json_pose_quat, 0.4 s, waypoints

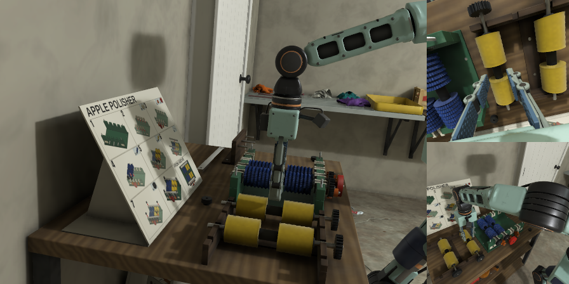R 537 292 92, 0 0 -100, 9 100 0, 40. Base. Camera 571 1194 400, 12 -96 -23, -99 -14 7
{"arm": {"position": [0.537, 0.292, 0.092], "rotation": [0.002, 0.045, 0.999, 0.002], "gripper": 0.040}, "base": [0.000, 0.000, 0.000]}

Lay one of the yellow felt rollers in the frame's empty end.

{"arm": {"position": [0.535, 0.291, 0.045]}}
